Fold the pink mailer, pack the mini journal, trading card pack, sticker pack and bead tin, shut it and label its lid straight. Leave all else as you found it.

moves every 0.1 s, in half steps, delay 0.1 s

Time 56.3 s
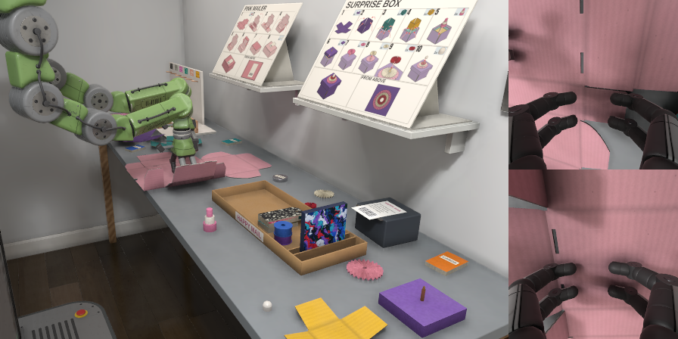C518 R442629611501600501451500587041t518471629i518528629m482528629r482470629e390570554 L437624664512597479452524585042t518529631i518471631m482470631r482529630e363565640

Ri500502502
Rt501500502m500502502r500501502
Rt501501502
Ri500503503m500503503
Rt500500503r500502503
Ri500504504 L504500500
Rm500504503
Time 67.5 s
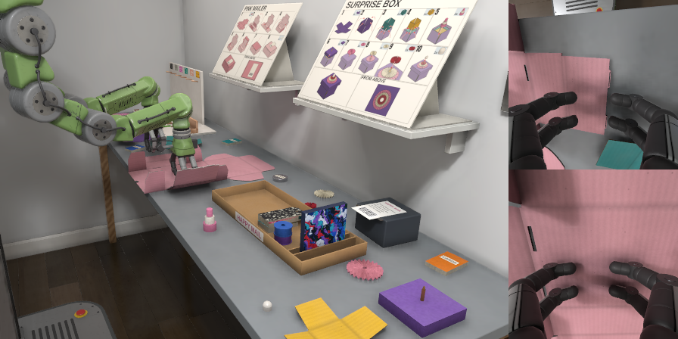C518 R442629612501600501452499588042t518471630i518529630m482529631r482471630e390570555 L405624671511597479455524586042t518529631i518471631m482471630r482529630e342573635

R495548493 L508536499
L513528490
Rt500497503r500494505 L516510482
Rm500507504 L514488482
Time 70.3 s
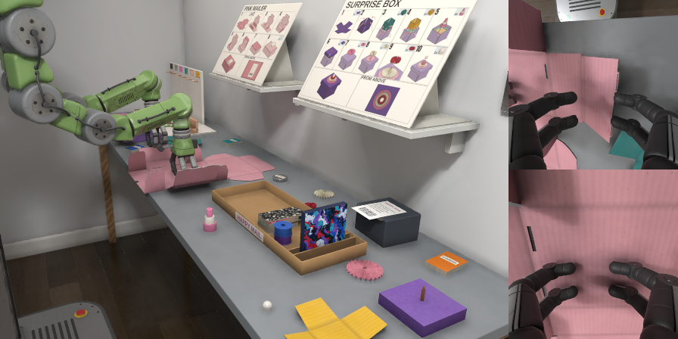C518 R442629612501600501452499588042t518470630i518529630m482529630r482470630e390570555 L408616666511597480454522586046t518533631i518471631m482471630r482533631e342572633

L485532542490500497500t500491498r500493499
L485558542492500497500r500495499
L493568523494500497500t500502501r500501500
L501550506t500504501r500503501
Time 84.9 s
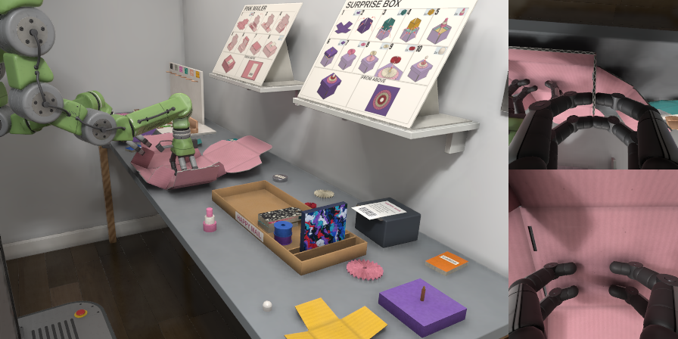C518 R442629612501600501452500588042t518471630i518529630m482529631r482471631e391570555 L406610635564571529453507588000t518508630i518494630m482495629r482505629e291579610

Rt500500501 L551504524503500496500m500523481
L551512524503500494500
L549518524
L547524522501498494500
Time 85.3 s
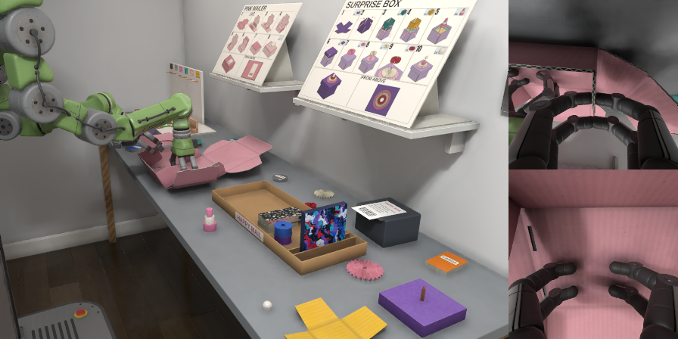C518 R442629612501600501452499588042t518471630i518529630m482529631r482470630e391570555 L415611639566569530454506588000t518507630i518494631m482495629r482505630e299581610

L543526519
L530524512501500496500
Rr500489505 L517518506
L510514503
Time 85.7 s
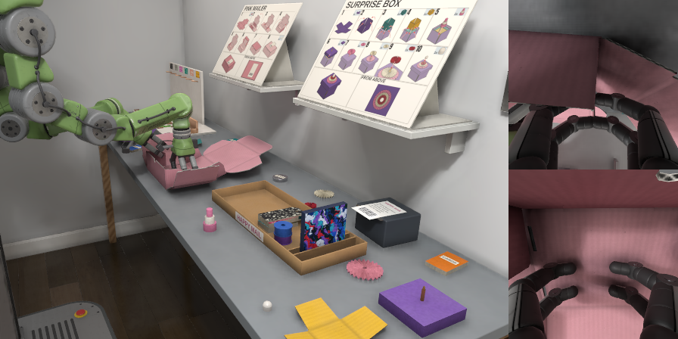C518 R442629612501600501452499588042t518471630i518529630m482529631r482470630e391570555 L420615642567567531453506588000t518507629i518493631m482495629r482505630e304583610

hold
Rt500501500
L509512505
hold
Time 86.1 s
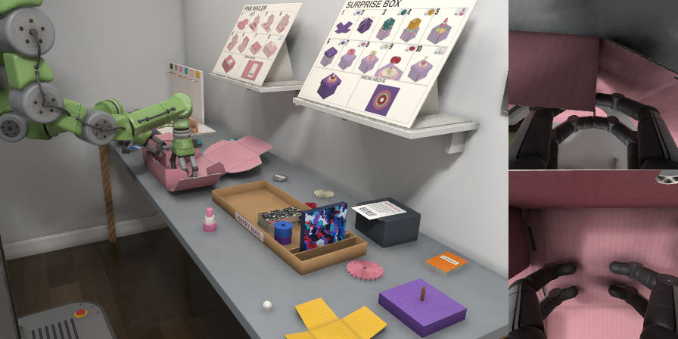C518 R442629612501600501452499588042t518471630i518529630m482529630r482470630e391570555 L421615642568567531454506588000t518507629i518493631m482495629r482505630e304583610

Rt500500501m500500501r500490506
R495542491
R495518491 L508514503i500526479
R497486492 L508516503
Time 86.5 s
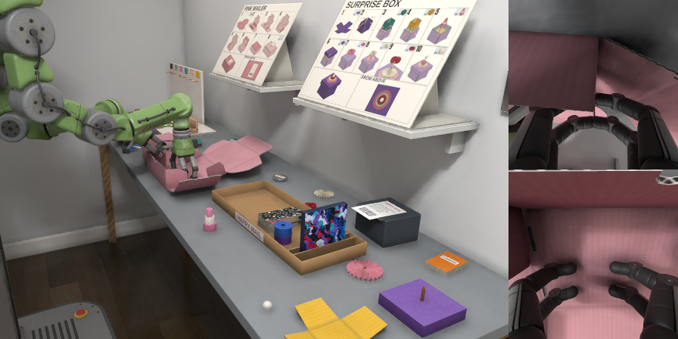C518 R442629612500600501452499588043t518471631i518531631m482529631r482470631e391570555 L421615642568567530454507588000t518507629i518493631m482495629r482505630e304583610

R505452495498500502500
R523426505502500502500i500506502r500498501e517462508 Le500502500
R550426512509502505500i500489496m500500499r500507496
R577442517513502508500i500485494r500509495
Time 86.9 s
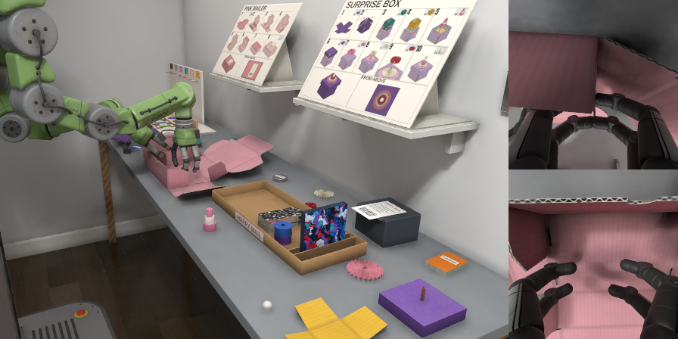C518 R445618612499600502452498588057t518471631i518544637m482529631r482462636e392566555 L421615643567567530454507588000t518507629i518493630m482495629r482505630e304583610

R591454519515502508500i500487494
R594458515515502508500r500504498
R583472490513502506500
R570486461510500503500
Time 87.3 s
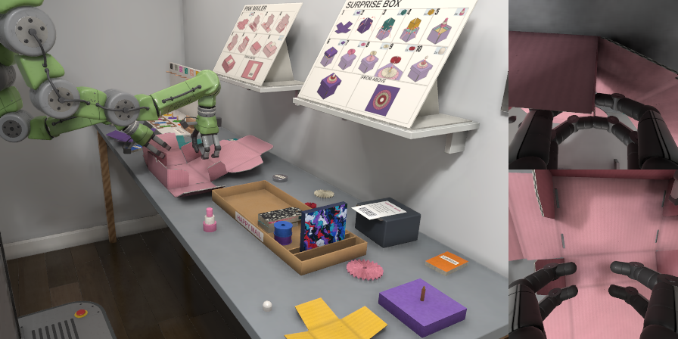C518 R463608615492599512454486587043t518471631i518530631m482529630r482470631e406557560 L421615643567567530454507588000t518507629i518493630m482495629r482505630e304583610

R555508437 Lt500485490
R544524430
R523552457
R503568492
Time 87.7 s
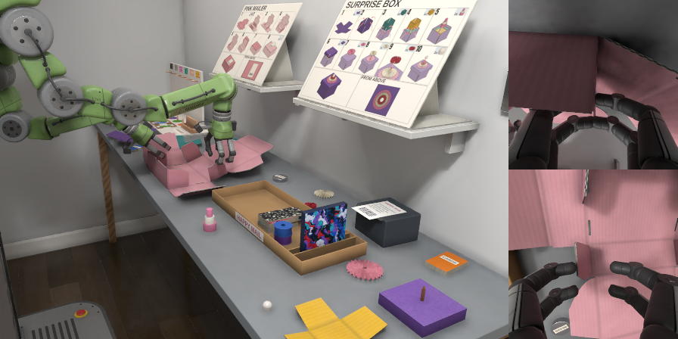C518 R474611603491598515454482587042t518471631i518530631m482529630r482471631e413555556 L422615643567567530454507588000t518507629i518493630m482495629r482505630e304583610

R485540526
R476498547
R471484558
R467494560
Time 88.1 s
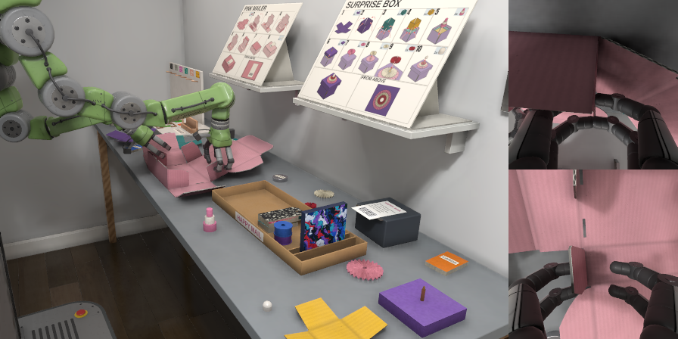C518 R470616611492599515454483587042t518471631i518530631m482529630r482471631e411558558 L422615643567567530454507588000t518507629i518493630m482495629r482505630e304583610

R469512558
R472526552
R482522532
R493506511
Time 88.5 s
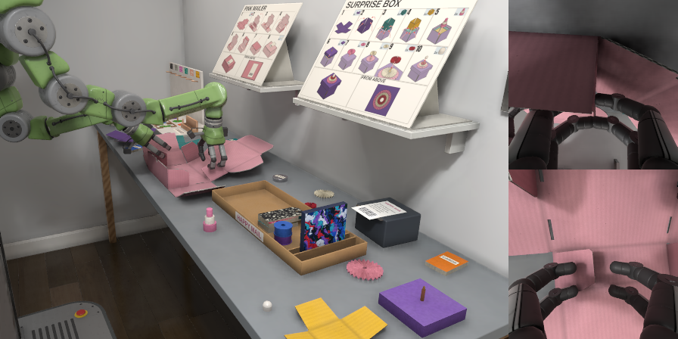C518 R464619621492599515454483587042t518471631i518530631m482529630r482470631e410558563 L422615643567567530454507588000t518507629i518493630m482495629r482505630e304583610

R510474485
R520448463r500501499
R523440461502500504500
R525454471505500509500
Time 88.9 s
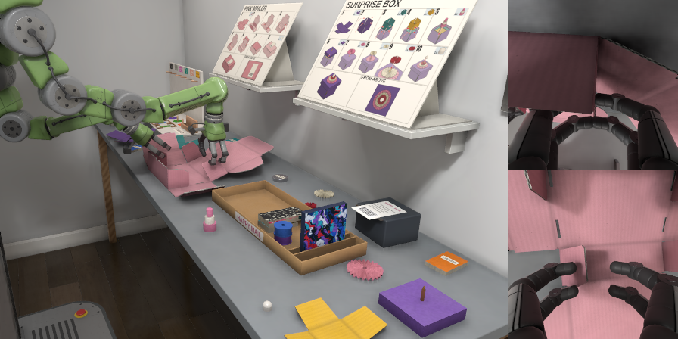C518 R467613617492598515454483587042t518471631i518530631m482529630r482471630e410557562 L422615643568567530454507588000t518507629i518493630m482495629r482505630e304583610

R525476489512500515500
R521494506516502518500
R511502509512502513500r500499500
R504500503505500505500
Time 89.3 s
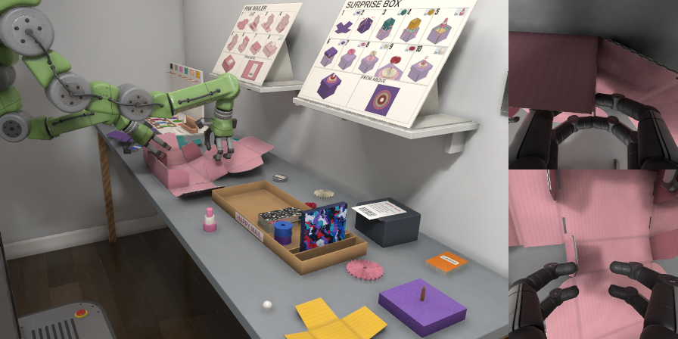C518 R471608616482595524457470585042t518471631i518530631m482529630r482472630e416553560 L422615643568567530453507588000t518507629i518493630m482495629r482505630e304583610

hold
Lt500485491i500526478
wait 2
R498500500
R496498499
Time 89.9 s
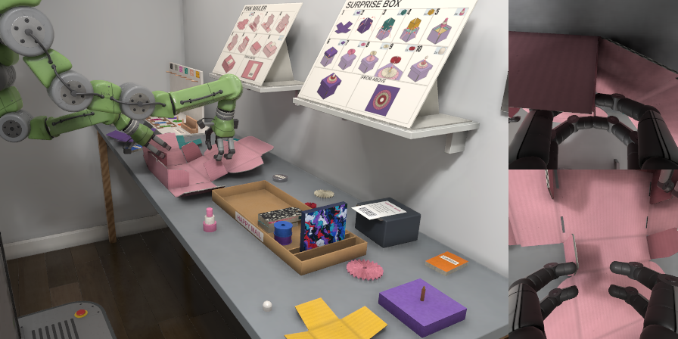C518 R471608616481595525457469585042t518471631i518530631m482529630r482471630e418552560 L422615643568567530453507588000t518507629i518493630m482495629r482505630e304583610

R494498497
R496498499
hold
hold
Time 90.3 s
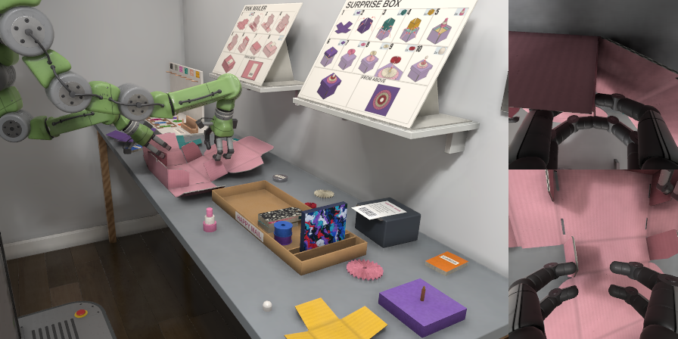C518 R470608615481595525457469585042t518471631i518530631m482529630r482471630e417553559 L422615643568567530453507588000t518507629i518493630m482495629r482505630e304583610

R503518488493500493500
R507536475484498486500
R507546471480498482500
R509540471482498482500
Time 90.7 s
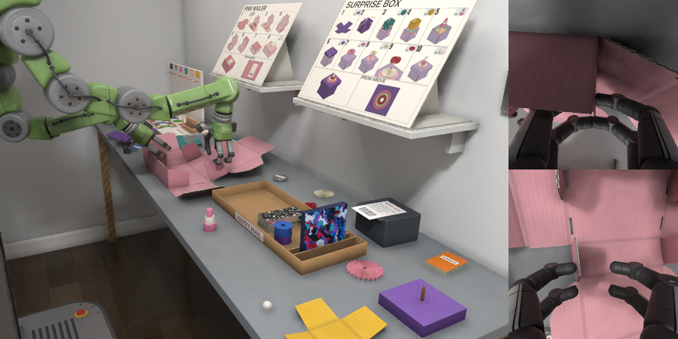C518 R471613612487597518454478586042t518471631i518530631m482529630r482471630e415555559 L422615643568567530453507588000t518507629i518493630m482495629r482505630e304583610

R513526462486500488500
R520510453491500493500
R526502448496500497500
R528500448e507494477 Le498504500
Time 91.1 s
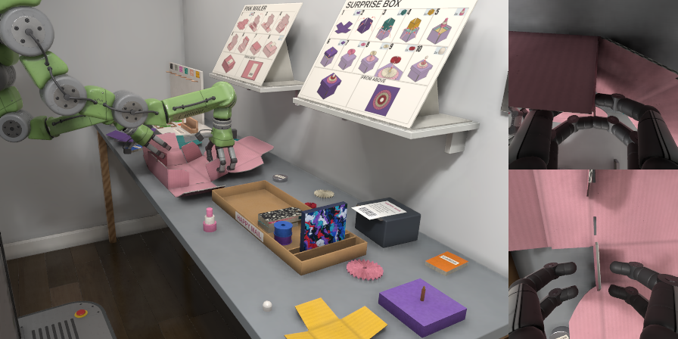C518 R475617603494599509453489588042t518471631i518530631m482529630r482471630e413558558 L422615643568567530453507588000t518507629i518493630m482495629r482505630e304583611

R518500466
R503496490
R485468526
R473442556500500500500
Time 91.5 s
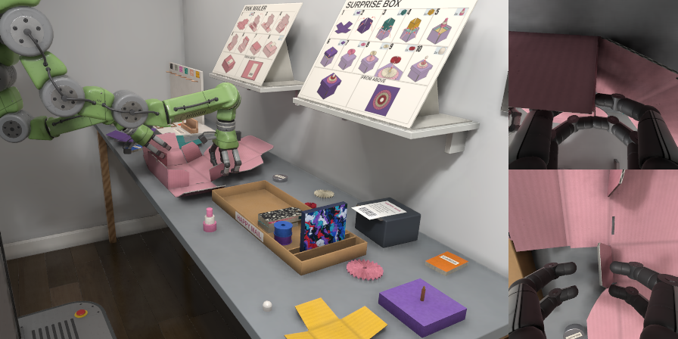C518 R478617598495599509453489588042t518471631i518529631m482529630r482471630e414557555 L422615643567567530453507588000t518507629i518493630m482495629r482505630e304583610

R470446570507500505500
R474470568514500512500
R486490554521500520500 Li499527477
R497500541525502521500
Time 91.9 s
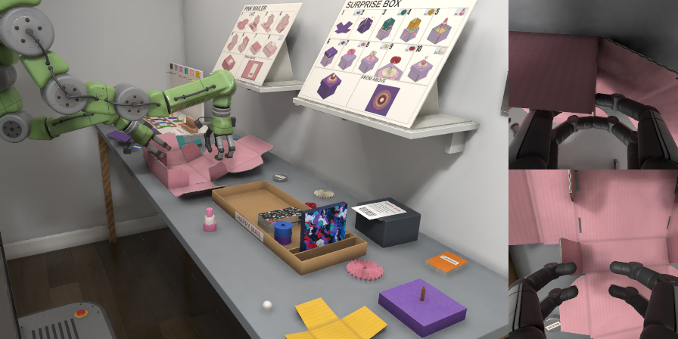C518 R472607612489598515454482587042t518471631i518529631m482529630r482471630e414553560 L422615643568567530453507588000t518507629i518493630m482495629r482505630e304583611

R503502522518502516500
hold
hold
hold
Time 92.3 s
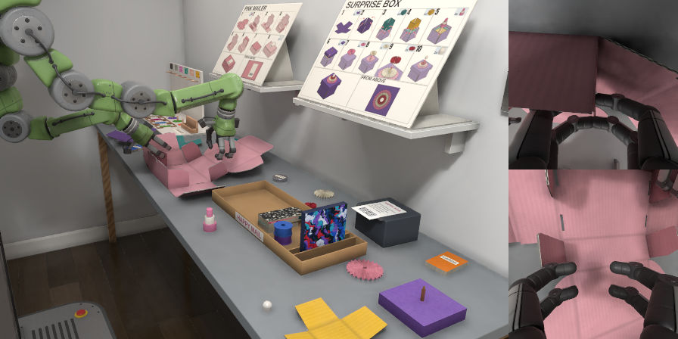C518 R472607616481595525457469585042t518471631i518529631m482529630r482471630e419551560 L422615643567567530453507588000t518507629i518493630m482495629r482505630e304583610

R508502469495498493500
R517506440488498485500
R516514432486498484500
R512524446488500485500
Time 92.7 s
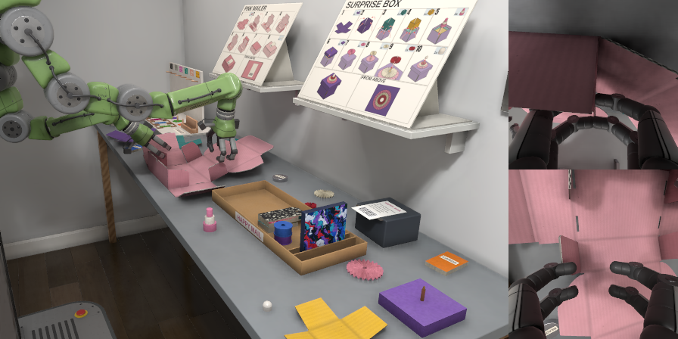C518 R474608608487597520454476586042t518471631i518529631m482529630r482471630e417553558 L422615643568567530453507588000t518507629i518493630m482495629r482505630e304583611

R503546475493500491500
R495558505
R485532528
R477496543 Lt501486492i499527477
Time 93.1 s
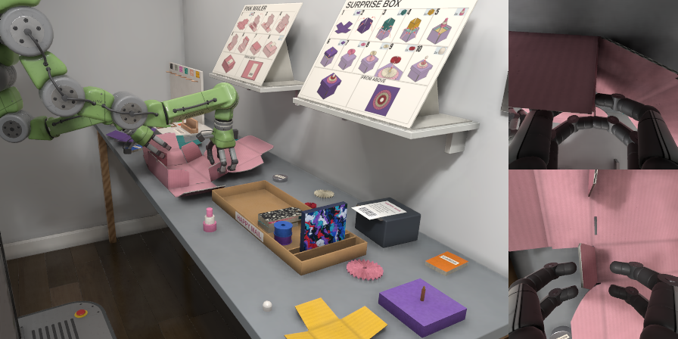C518 R474618605492598516453482586042t518471631i518529631m482529630r482471630e413558555 L422615643568567530453507588000t518507629i518493630m482495629r482505630e304583611

R472482552
R470490554
R470504554
R474516548r500501501
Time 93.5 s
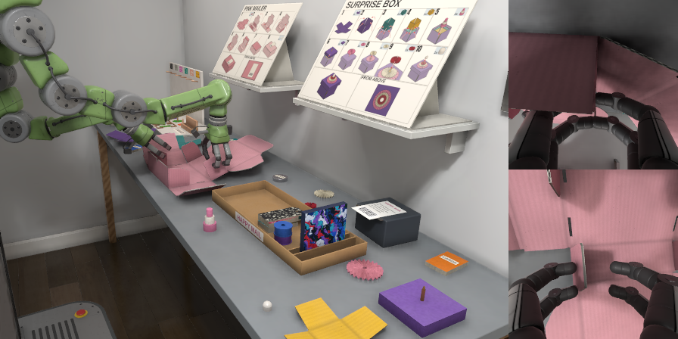C518 R469616615492598515453483586042t518471631i518529631m482529630r482470630e411558560 L422615643568567530454507588000t519508630i518494630m482495629r482505630e304583611

R482516530
R495506507
R516498470498500498500
R534494435494500497500r500501500
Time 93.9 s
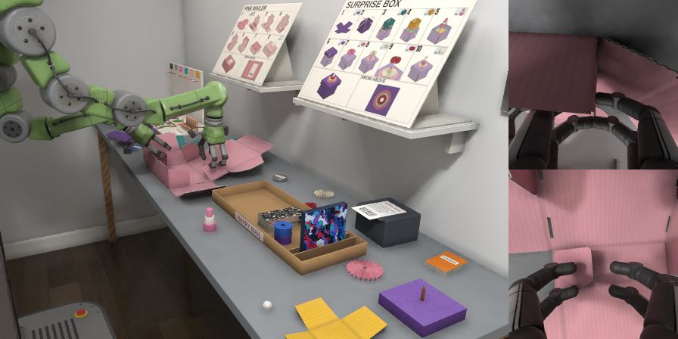C518 R466618620492599515453483586042t518471631i518529630m482529630r482471631e410558563 L422615643568567531454507588000t519508630i518494630m482495629r482505630e304583611

R542492418492500497500
R541492420492500497500
R528494448494500497500r500499500
R510490481
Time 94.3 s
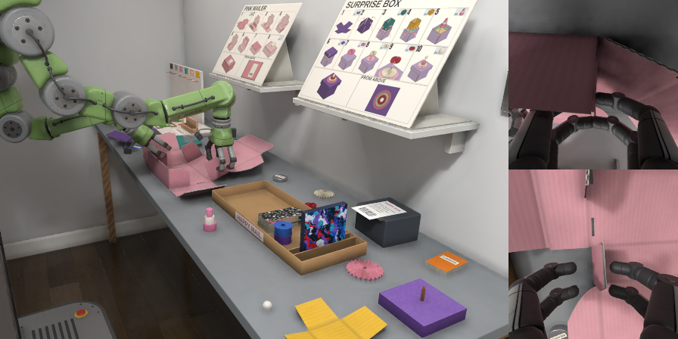C518 R475616604495599510452489587042t518471631i518529631m482529630r482472631e412558557 L422615643568567531453507588000t519508630i518494630m482495629r482505630e304583611

R491468511e499482506 Le498504500
R484446530500500500500
R481452545507500505500
R484476548514500514500
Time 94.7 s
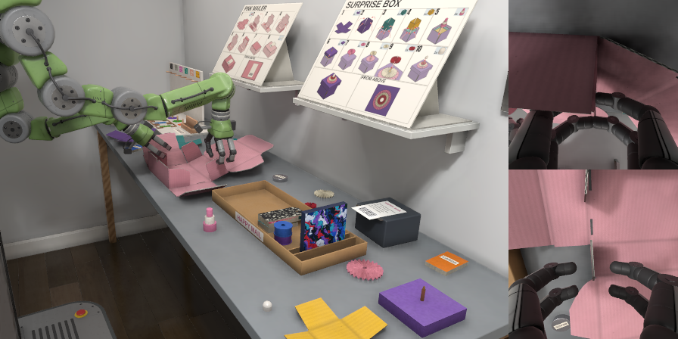C518 R473609607495599510452489587042t518471631i518529631m482529630r482471631e412555558 L422615643568567531453507588000t519508630i518494630m482495629r482505630e304584611

R489496544521500520500
R498500536523500521500
R500502520516500514500
R501498506509500505500
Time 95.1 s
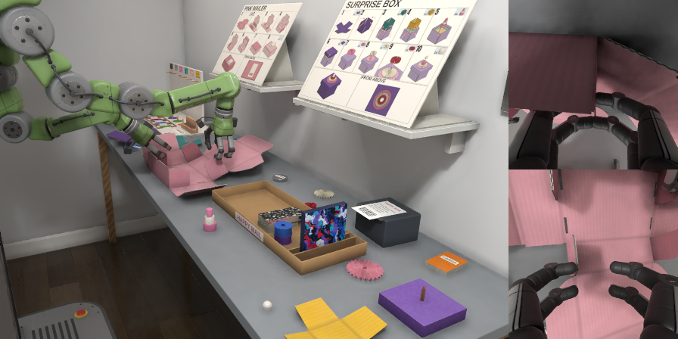C518 R471608616482596523455471584042t518471631i518529630m482529630r482471631e417552560 L422615643568567531453507588000t519508630i518494630m482495629r482505630e304584611

hold
hold
Lt499485491i500526478
hold
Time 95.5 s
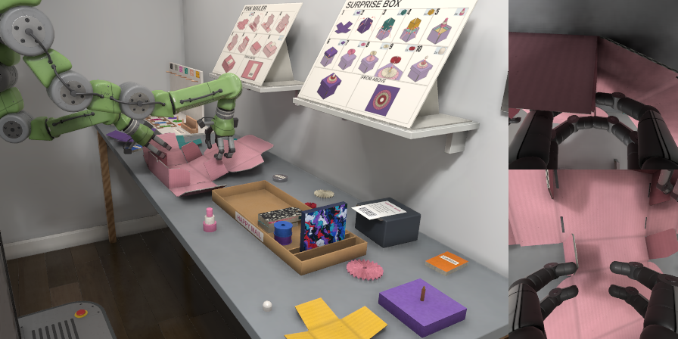C518 R471607616481595525455469584042t518471631i518529631m482529630r482471631e418552560 L422615643568567531453507588000t519508630i518494630m482495629r482505630e304584611

R488500503498500502500 L498514500
R469498512497500506500 L498514500
R461500511495500507500 L498516500
R466504500
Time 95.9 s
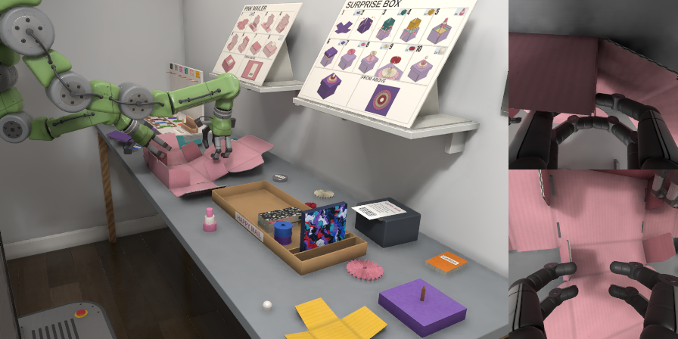C518 R467607617478595524456469584042t518471631i518529631m482529630r482471631e417552560 L422616643568567531453507588000t518508630i518494630m482495629r482505630e304584611

R472508489
R474504481
R469504474502500500500
R464506466504500498500
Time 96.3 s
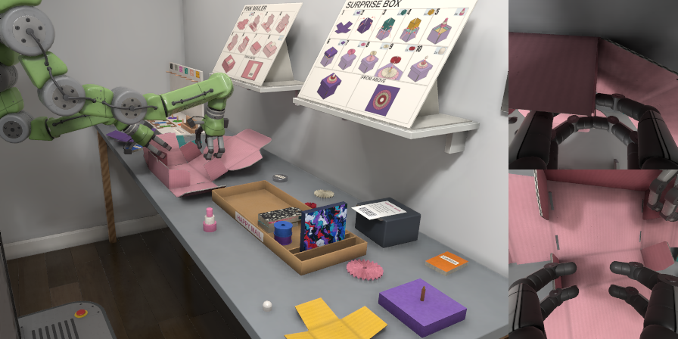C518 R461607615479595523456470585042t518471631i518529630m482529630r482472630e412555559 L422616643568567531453507588000t518508630i518494630m482495629r482505630e304584611

R459510463504500498500r500499501
R459514463
R459518465
R460522467r500498502
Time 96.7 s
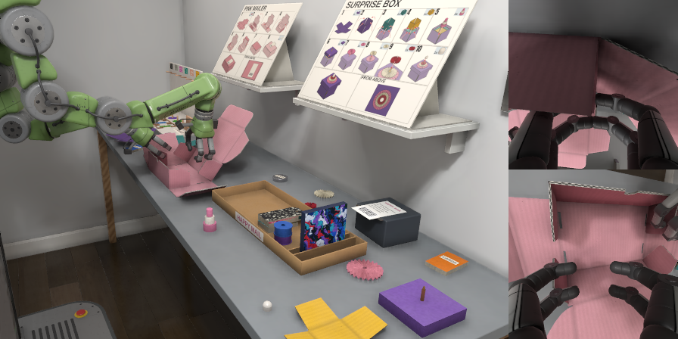C518 R454607608482595524455470584042t518471631i518529630m482529630r482472630e403561552 L422616643568567531453507588000t518508630i518494630m482495629r482505630e305584611

R462526472
R466526482
R471530490
R477538495502500502500
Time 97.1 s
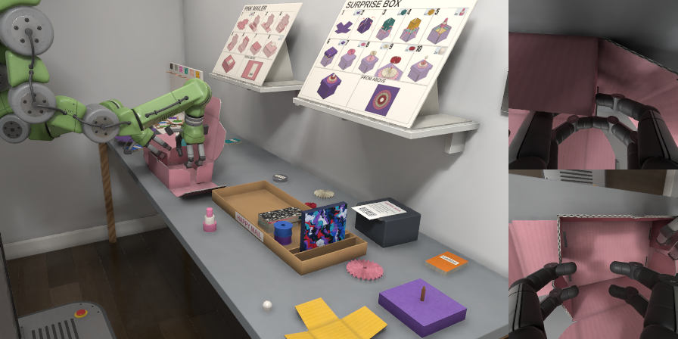C518 R447611603482595524455470584042t518471631i518529630m482529630r482471631e396565547 L422616643568567531453507588000t518508630i518494630m482495629r482505630e305584611

R484538500504500498500
R489534507505498495500t500499500 Lt501485490i499526478
R489534507506498497500
R491532505506500501500t500499502
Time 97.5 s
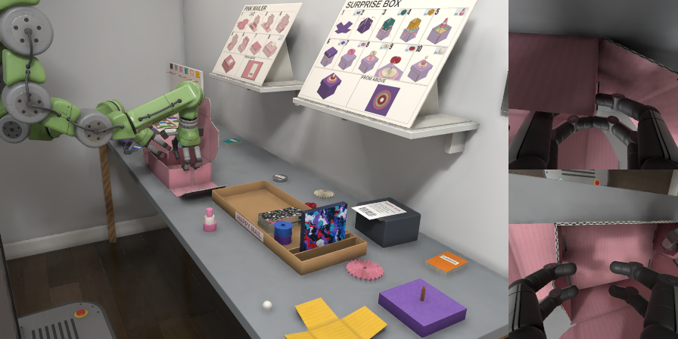C518 R445613603488596525453472584042t518471629i518529630m482529630r482471631e392568545 L422615642568567531453507588000t518508630i518494630m482495629r482505630e305584611

R492532503507500505500t500499503
R492532503
Rt500500504
hold
Rt500500505r500500501
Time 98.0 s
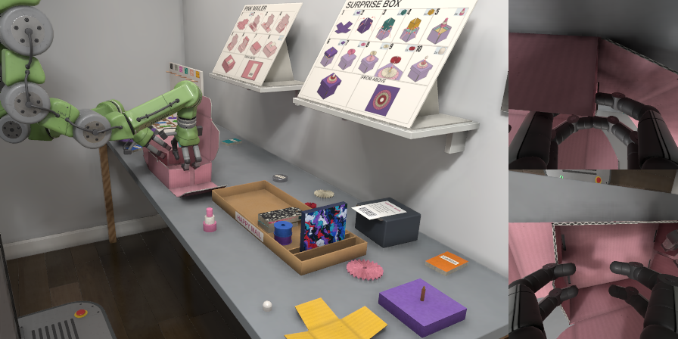C518 R445613603490596525453473584043t518471629i518529631m482529630r482471631e391569545 L422615642568567531454507588000t519508630i518494630m482495629r482505630e305584611

hold
R496530497511500511500
R499528490518500512500t500499504
R500530486r500500501
R501532488
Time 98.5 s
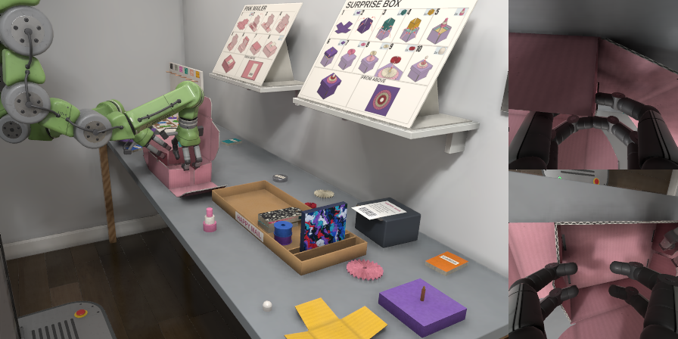C518 R445612602487595528453470583040t518474630i518529630m482529630r482471631e391569544 L422616643568567531454507588000t519508630i518494630m482495629r482505630e305584611

Rt500494504r500500501
R496532497507500507500t500491504
Rt500489504
Rt501488504
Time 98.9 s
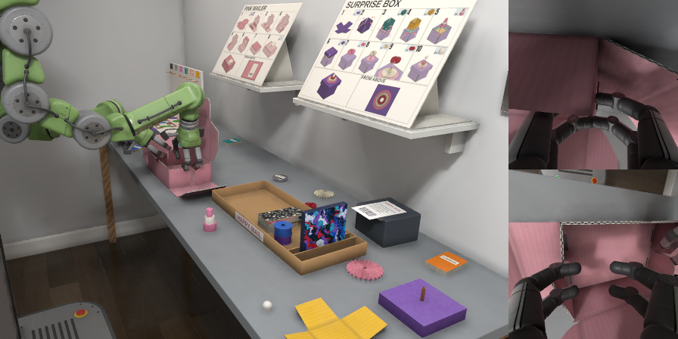C518 R446612602487595529453468582036t518477630i518529630m482529630r482472631e391569543 L422615643568567531453507588000t519508630i518494630m482495629r482505630e305584611

Rt501487504r500499501
Rt501487504
Rt500486504
hold
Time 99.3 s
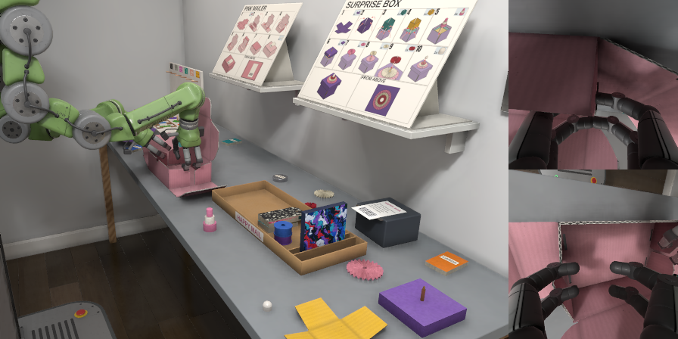C518 R446612602487595530453468582039t519475630i518529631m482529630r482472631e391569543 L422615643568567531453507588000t519508630i518494630m482495629r482505630e305584611

Rt500486504
hold
R495532495t500486504 Lt500490494i500517489m500515490r500484490
R494534501502498504500t500485504r500499501 L498514500t500498499i500504499m500503499r500497499
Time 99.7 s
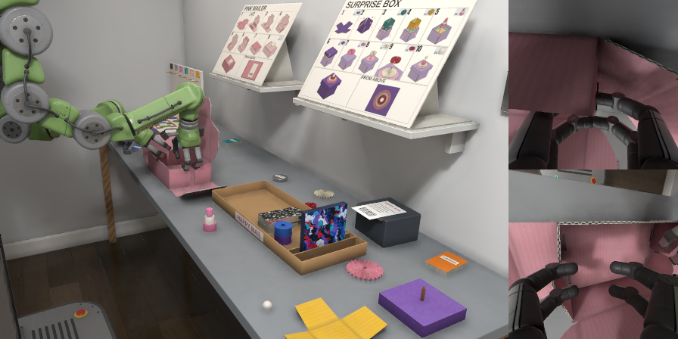C518 R446612602487595529454468582040t518473630i518529631m482529630r482471631e391569544 L422615643568567531453507588000t519508630i518494630m482495629r482505630e305584611

R493534505500498502500t500485505 L498512500t500501500i500500501m500499500r500501500
R493536507500498502500 L500510500t500502500i500499500
R493536507500498504500 L500506500t500503500i500498499m500499499r500501499
Rt500493504 Lt500503500i500498499m500498499r500502499
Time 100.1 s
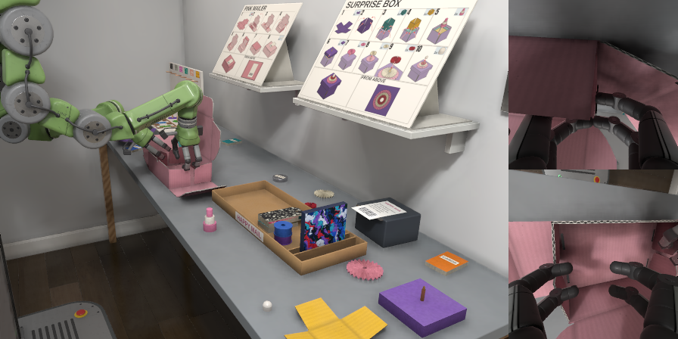C518 R445612604489596526452472584048t518465631i518529631m482529630r482471631e391569545 L421616642568567531453507588001t519509630i518492631m482493630r482507630e304584611

Rt501495504 L502484502500498500500t500507500i500491499m500492500r500508500
Rt501498503 L505448505496496500500t500512501i500486500m500486501r500514501
Rt501499503 L505420511484488504500t500516500i500483500m500482501r500518501
Rt500501503 L505418524463472511500t500515500i500484500m500482500r500517500
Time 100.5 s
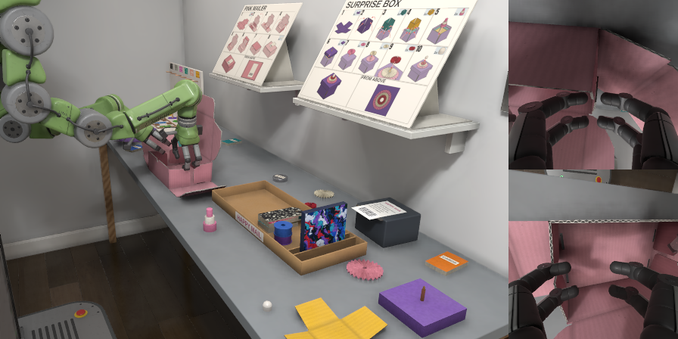C518 R445612604490597524452474584050t519464632i518529631m482529630r482472630e391569545 L421609643567568531451509587020t519519631i518482630m482484630r482516631e305583611

Rt500502502 L502430534450458516500t500509500i500489500m500488500r500512500
Rt500503502 L493450543446448521500
Rt500503502r500499502 L482468549448444520500
Rt500504502 L468482554450444518500
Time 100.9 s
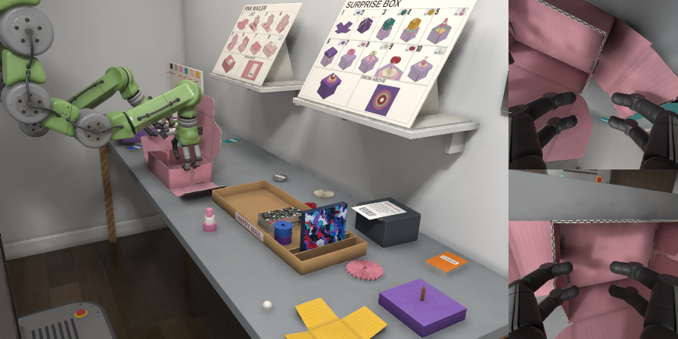C518 R445612604490597524452474584047t519466632i518529630m482529630r482472630e391569545 L419596650551583523426529561045t519531631i518469630m482470630r482530631e320579614

Rt500504501 L457496564459446513500
Rt500503501 L444512573472450505500
Rt500503501 L437524578484452498500
L435532578489454493500
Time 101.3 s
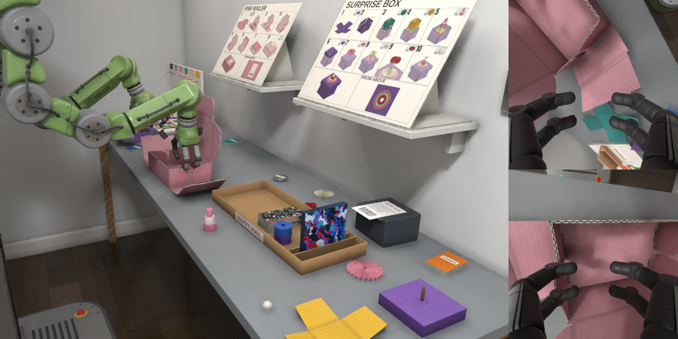C518 R445613604490596525452474584041t518473631i518529631m482529630r482472630e391569545 L408597663539591516409535521046t519531631i518469630m482469630r482531631e326574618

L442542572491454493500
Rt500497501 L456560554491458493500
Rt500495501 L472576534491464491500
Rr500498503 L482592516489466491500
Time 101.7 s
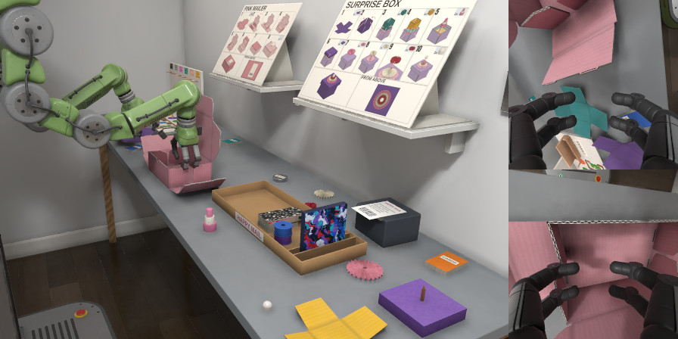C518 R445613604490596525452473584039t518475630i518529630m482529630r482472630e390569545 L397606676538590521410541489046t519531631i518469630m482469630r482531631e320576616

Rt501494502 L491584507491472493500
L498550502
Rt501495502 L502516500500496498500
L504502500
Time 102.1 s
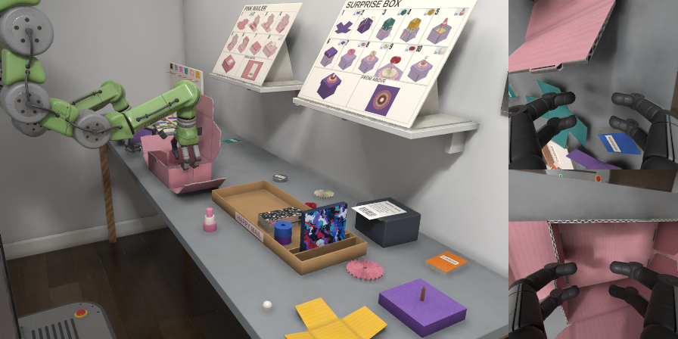C518 R445613604490596525452474584042t519472630i518529630m482529630r482472631e390569545 L394620678539589522414544473046t519531631i518469630m482469630r482531631e316579613

Rt500496503
Rt500496503
Rr500497503
L504500500
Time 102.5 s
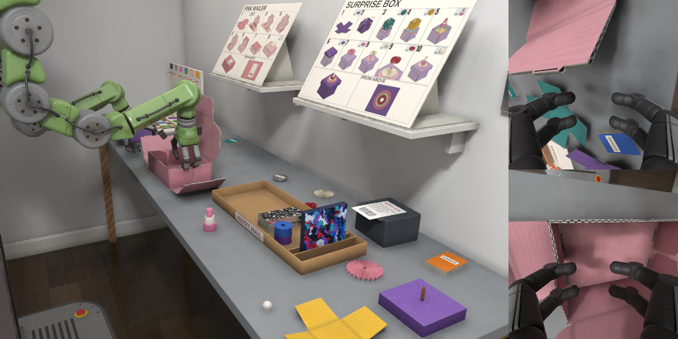C518 R445612604490596525452474584042t518471630i518529631m482529630r482472631e390569545 L395619678539589523415545473046t519531631i518469630m482469630r482531631e315579612

hold
hold
Rr500498502 L508512487500496496500
L515520474501494492500
Rt500496503 L525500457503496490500
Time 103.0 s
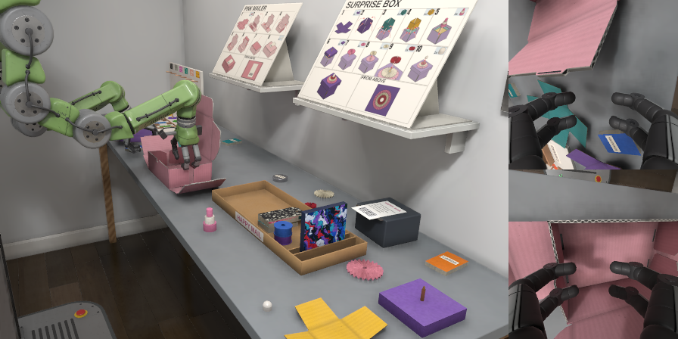C518 R445612604490596525452474584043t518471630i518529630m482529630r482471631e390569545 L395620677540589523415546472046t519531631i518469630m482469630r482531631e315579612

L534470447506498487500
L539460441508500487500
Rr500498501 L541468441508500485500
Rt501497503 L543478440510502483500
